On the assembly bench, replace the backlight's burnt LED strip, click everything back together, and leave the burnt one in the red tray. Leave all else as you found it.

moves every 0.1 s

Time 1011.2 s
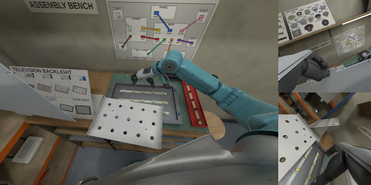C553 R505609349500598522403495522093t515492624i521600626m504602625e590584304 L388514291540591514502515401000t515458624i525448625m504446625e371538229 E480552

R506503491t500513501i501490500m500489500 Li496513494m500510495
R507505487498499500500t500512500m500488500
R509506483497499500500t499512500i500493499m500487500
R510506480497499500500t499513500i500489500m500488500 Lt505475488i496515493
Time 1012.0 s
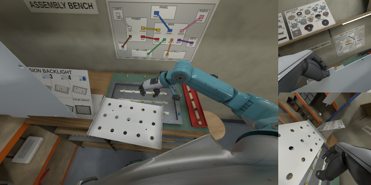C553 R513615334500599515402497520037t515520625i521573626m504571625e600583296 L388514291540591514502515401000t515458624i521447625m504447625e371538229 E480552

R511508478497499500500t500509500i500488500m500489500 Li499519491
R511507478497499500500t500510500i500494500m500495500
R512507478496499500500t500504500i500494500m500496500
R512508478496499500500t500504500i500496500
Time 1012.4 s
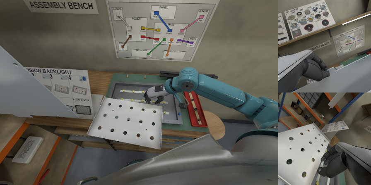C553 R518618324500599510402498519019t515529625i521564626m504563625e607581291 L388514291540591514502515401000t514458624i519447625m504447625e371538229 E480552

R512508478497499500500t501504499i500495499m500498500 Li500520490m501508495
R511507479497499500500t500501500i500498500
R511507479497499500500t500504499i500497499m500498499
R511508478496499500500t501511497i500493498m500496499 Li499519490
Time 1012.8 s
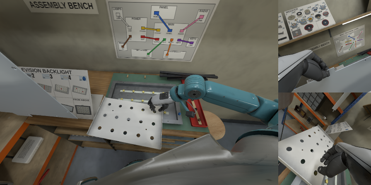C553 R523621315500600506402499518013t515533624i521560625m504561625e614576286 L388514291540591514502515401000t514458624i521448625m504446625e371538229 E480552

R512508478496499500500t500501500i500501500m501500500
R512508478497499500500m500501501 Li499518491m500509495
R511508479497499500500
R509510482497499500500
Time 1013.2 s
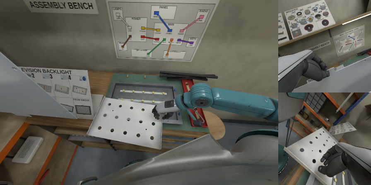C553 R528625306500600501401499517013t515533624i521561625m504561626e620570282 L388514291540591514502515401000t514458624i519447625m503446625e371538229 E480552

R507511487 Li500519490m501508496
R505512492
R502511496499500500500 Li500520490m502506497
R501510499
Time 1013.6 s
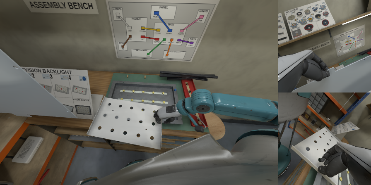C553 R529629303500600500401500516013t515533624i521561625m504561626e621568280 L388514291540591514502515401000t514458624i520447625m503446625e371538229 E480552

R500507500
Li499518491m501509495
hold
hold
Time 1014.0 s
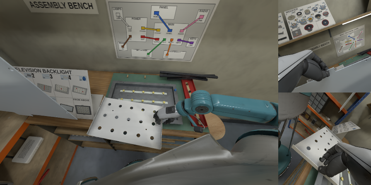C553 R529631303500600500401500516013t515533624i521561625m504561626e621569280 L388514291540591514502515401000t514458624i519447625m504446625e371538229 E480552

R500507500 Li500519491m501510495
R500514500
R500517500
R500515500501500500500
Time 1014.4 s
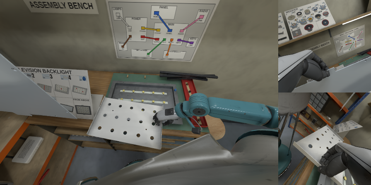C553 R529635303500600500401500516013t515533624i521561625m504561626e620572278 L388514291540591514502515401000t514458624i520448625m505446625e371538229 E480552

R500509500 Li499518491m500511494
hold
R500500500
hold
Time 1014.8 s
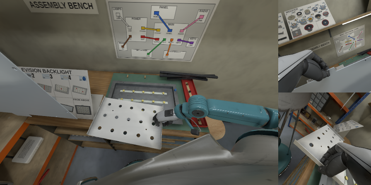C553 R529638303500600500401499516013t515533624i521561625m504561626e620573278 L388514291540591514502515401000t515458624i522448625m505446625e371538229 E480552

Li498517492m500510495
Rt500505500i500495500m500494500
R501500500
R502500500i500495500m500494499 Li500520490m501508495
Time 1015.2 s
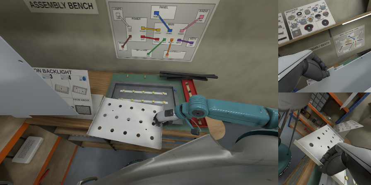C553 R530638303500600501401499516005t515536624i521557625m504556626e620573278 L388514291540591514502515401000t514458624i518447625m504447625e371538229 E480552

Rt500499500i500495500m500494499
Rt500498500i500495500m500495500
Ri500495500 Li498518491
R501498501500500503500t501512496i499493497m501498498
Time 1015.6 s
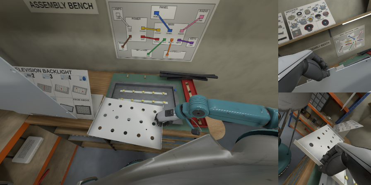C553 R530637303499600501401499516001t515535624i521552626m504551626e620573278 L388514291540591514502515401000t515458624i523448625m504446625e371538229 E480552

R502496502501500506500t502524491i499487493m501495496 Li497516493m500510495
R504493503502500510500t504532485i498483490m501492494 Li497514493
R505491504502500515500t503528487m500491495
R505491505502499515500m500490495 Li494510495m501509495
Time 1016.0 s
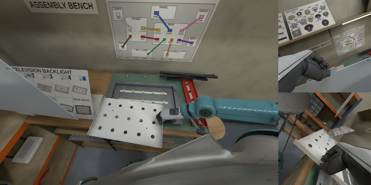C553 R531634305482598502403482516000t516540623i522551624m504552624e624564278 L388514291540591514502515401000t516458624i525448625m503446625e371538229 E480552

R506492507502499511500 Li495512494
R506493508502500509500e503482505 Li495514493
R506493509501500508500 Li496517492
R508494512501500507500
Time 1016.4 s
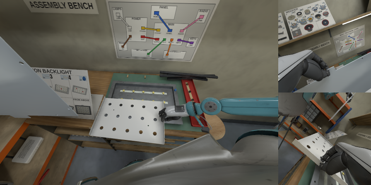C553 R533631308470595504406470515000t515541623i522551624m503552625e626555281 L388514291540591514502515401000t516458624i522446625m503447624e371538229 E480552

R510491518502499508500 Li498519491m501508496
R512490522502499509500m502488493
R515489527502498509500
R517489531501498509500
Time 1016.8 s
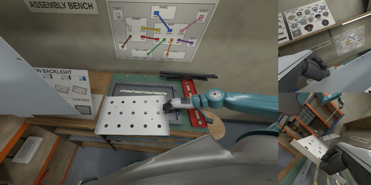C553 R538627319459591506410459512000t516541623i523551625m508553626e627559275 L388514291540591514502515401000t516458624i521447625m504447624e371538229 E480552

R519492534501498507500
R519495536501498505500 Li499520490
R519497538501498504500t504525488i497482490m497486492
R519497537500499503500
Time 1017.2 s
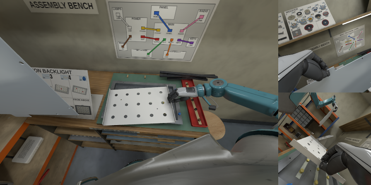C553 R545625332453588505412453509000t516541623i522552625m508554626e624567275 L388514291540591514502515401000t515458624i520447625m504446624e371538229 E480552

R517498532500499503500e489512514
R513498524
R507499514
R502500505500500501500
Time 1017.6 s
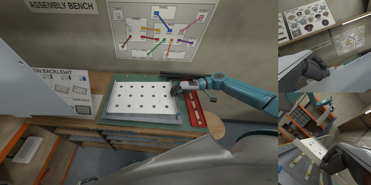C553 R550624343451587505414450508000t515542623i520552625m508553626e620571280 L388514291540591514502515401000t515458624i520447625m504446624e371538229 E480552

hold
Rt505524488i500480490m497486491
hold
R502502500501500501500
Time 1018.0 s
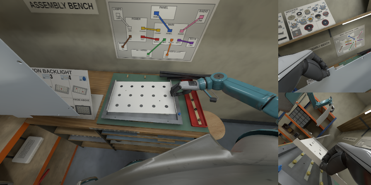C553 R550624343450587505414450508000t515542622i520553625m507553625e619572280 L388514291540591514502515401000t515458624i520447625m504446624e371538229 E480552

R504508499502502504500
R505513499503503507500 Lt503476488
R504517499503502507500
R504518499502501505500
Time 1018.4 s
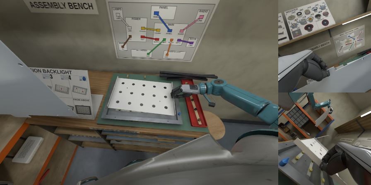C553 R551630343444582509418443508000t515542622i520553625m507553625e617577277 L388514291540591514502515401000t515458624i520447625m504446624e371538229 E480552

R502517499
R500512500t506524489m498485491
R500506500
R500502500501500500500
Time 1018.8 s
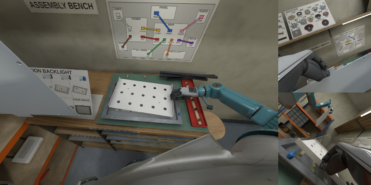C553 R552634343443582510419442508000t515542622i520553625m504553625e615581277 L388514291540591514502515401000t515458624i520447625m504446624e371538229 E480552

Rm501487492
R500499500i500479489m502489493
hold
hold
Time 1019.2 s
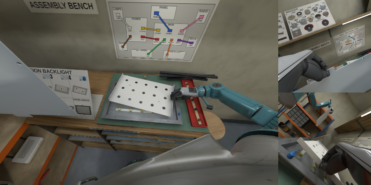C553 R552634343443582510419443508000t517542623i521553625m508552625e615581277 L388514291540591514502515401000t515458624i520447625m504446624e371538229 E480552

R501505500500496500500t504524489m498486491
R501509500500493500500
R499510501499493498500
R498509501499494495500m499487492
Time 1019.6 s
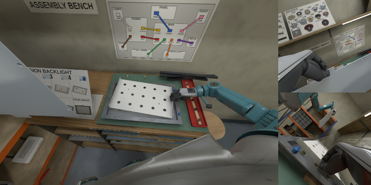C553 R552638343445583505417445502000t516541623i521553625m505552625e612583280 L388514291540591514502515401000t515458624i520447625m504446624e371538229 E480552

R498506500499497490500
R498504500499499486500e509484507
R497503499498500483500e510481508
R497504500498501483500
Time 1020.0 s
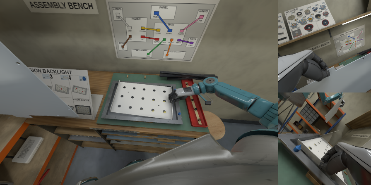C553 R551640343464593502407464501000t516541623i521553625m505552624e614578284 L388514291540591514502515401000t515458624i520447625m504446624e371538229 E480552

R496504500498501483500
R496504500498501483500
R496504500498501483500
R497504501499500484500t505525488i499482490m500488493
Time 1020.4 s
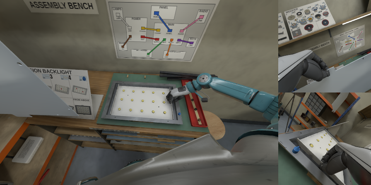C553 R551642343485599501401485502000t516541623i521552624m505551624e615573288 L388514291540591514502515401000t515458624i520447625m504446624e371538229 E480552

R498503501499500487500
R498502500499501491500i499482491m501490494
R499501500500501495500m503494497
R499500500500500498500m502493496
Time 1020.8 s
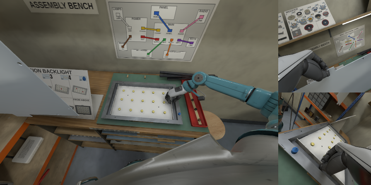C553 R550643343500600500400500503000t516540623i520551624m505551624e613572291 L388514291540591514502515401000t515458624i520447625m504446624e371538229 E480552

R500500500m500490494
hold
Rt504526488m501491495
Rt502514495i500491496m501495498
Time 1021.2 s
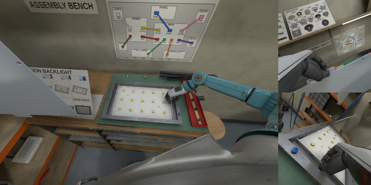C553 R550643343500600500400500503000t516540623i520551624m502551624e613572291 L388514291540591514502515401000t515458624i520447625m504446624e371538229 E480552

Rt501500500i500501500m501500500
Rt501499500m501501500
Rt500499500i499502500m500502500
Rt500499500i500502500m500502500
Rt500498500i500503500m500503500
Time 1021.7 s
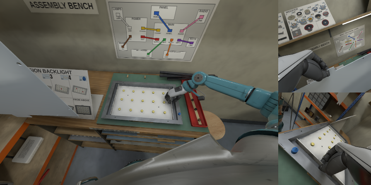C553 R550643343500600500400500503001t516538624i520554625m503553624e613572291 L388514291540591514502515401000t515458624i520447625m504446624e371538229 E480552

Rt500494500i500506500m501507500
hold
Ri501505501m501505501
Rt499495501
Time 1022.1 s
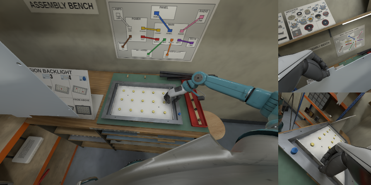C553 R550643343500600500400500503010t516535623i520560625m504560625e613572291 L388514291540591514502515401000t515458624i520447625m504446624e372538229 E480552

R501495500t499495502
R501484500t499494502m500501500 Lt502476489
R502476500t500495501
R501475500t500499500
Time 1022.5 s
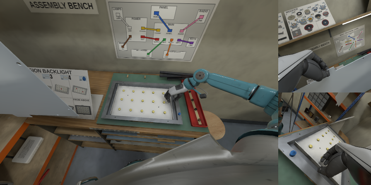C553 R550638343500600500400500503016t515530625i521561625m504561625e615569291 L388514291540591514502515401000t515458624i520447625m504446624e371538229 E480552

R500482500t500502500
R499491500
hold
hold
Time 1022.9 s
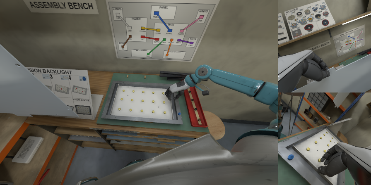C553 R550633343500600500400500503014t515532625i521561625m504561625e616566291 L388514291540591514502515401000t514458624i520447625m504446624e371538229 E480552

hold
Rt500499500i500503501m500499500
Rt500490502i499513503m501493494
Rt500474502i497529502m501482476
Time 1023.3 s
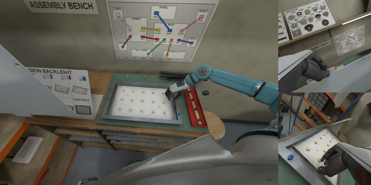C553 R550633343500600500400500503017t515530625i521565627m504559624e616566291 L388514291540591514502515401000t514458624i520447625m504446624e371538229 E480552

Rt500463499i496536499m502483460
Rt501466496i495531495m501490462
Rm501500474
Rm501501488
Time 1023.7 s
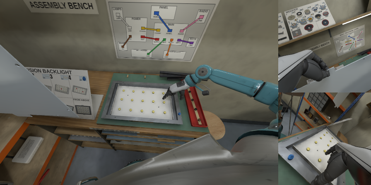C553 R550633343500600500400500503066t515492624i516603624m506543580e616566291 L388514291540591514502515401000t514458624i520447625m504446624e371538229 E480552

Rt500496499
Rm500500498
R501500499t500510501i500489502
R502500496t500516501i500483499
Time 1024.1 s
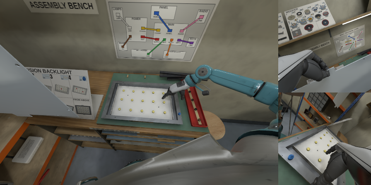C553 R550633343500600500400500503071t515488623i515605624m506543575e616566291 L388514291540591514502515401000t514458624i520447625m504446624e371538229 E480552

R502500493t500515498i500483496
R503499491500501501500t500512493i500487489
R503499488t500512485i500488484
R504499486t501510485i501490488
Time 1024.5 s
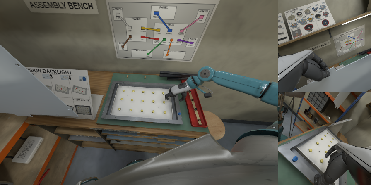C553 R552633339499600500400499504037t516510617i516581614m506544574e619563289 L388514291540591514502515401000t514458624i520447625m504446624e371538229 E480552

R505500484500500501500t500510489i501490494
R505500483500501502500t501512495i501491499
R505499482500501502500i501495499
R506499482500501502500t501503499i501495499
